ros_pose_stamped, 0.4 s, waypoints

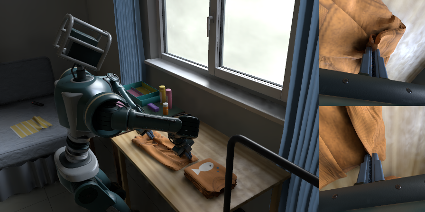R 480 -170 773, 44 5 -90, 89 11 45, 3. L 415 124 777, 44 3 -90, 88 18 43, 4. Base. Camera -272 -1196 1674, 45 79 -42, 86 -52 -5
right_pose: {position: {x: 0.4803, y: -0.1700, z: 0.7731}, orientation: {x: 0.646, y: 0.729, z: 0.170, w: 0.153}}
right_gripper: {position: 0.0025}
left_pose: {position: {x: 0.4155, y: 0.1239, z: 0.7769}, orientation: {x: 0.622, y: 0.750, z: 0.156, w: 0.161}}
left_gripper: {position: 0.0035}
base: {forward: 0.0000, left: 0.0000, turn_left: 0.000}

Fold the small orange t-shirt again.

right_pose: {position: {x: 0.4715, y: -0.1716, z: 0.7732}, orientation: {x: 0.642, y: 0.727, z: 0.177, w: 0.165}}
right_gripper: {position: 0.0000}
left_pose: {position: {x: 0.4123, y: 0.1234, z: 0.7780}, orientation: {x: 0.622, y: 0.750, z: 0.157, w: 0.161}}
left_gripper: {position: 0.0004}
base: {forward: 0.0001, left: 0.0004, turn_left: 0.001}
